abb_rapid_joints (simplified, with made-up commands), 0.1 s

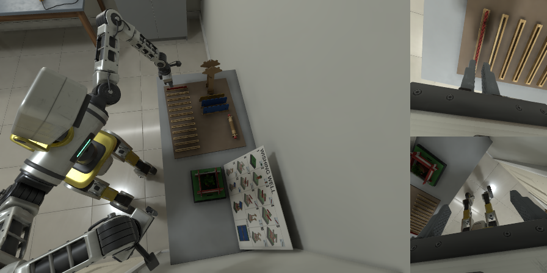R joints 132 28 -106 80 -56 101 -125, 450 -143 449, 0 0 -100, -10 -100 0, 110. L joints 47 125 -106 107 104 -26 8, 99 596 75, 13 9 -99, 59 -81 1, 13. Torso joints 461. Base. Camera 584 -62 1123, -13 38 -92, 91 42 4
T_ROB_R: MoveAbsJ [131.6,28.3,-106.1,80.0,-55.5,101.2,-124.7], v10, fine, tool0;
T_ROB_R: g_MoveTo 110.0;
T_ROB_L: MoveAbsJ [47.0,124.5,-106.0,107.1,104.1,-25.6,8.2], v10, fine, tool0;
T_ROB_L: g_MoveTo 12.7;
Set_torso [461.3];
Set_base [0.0,0.0,0.0];

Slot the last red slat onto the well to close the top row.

T_ROB_R: MoveAbsJ [131.6,28.4,-106.2,80.2,-55.5,101.2,-124.6], v10, fine, tool0;
T_ROB_L: MoveAbsJ [47.2,121.9,-108.2,105.0,103.7,-23.7,8.6], v150, fine, tool0;
Set_base [-0.3,0.0,0.0];
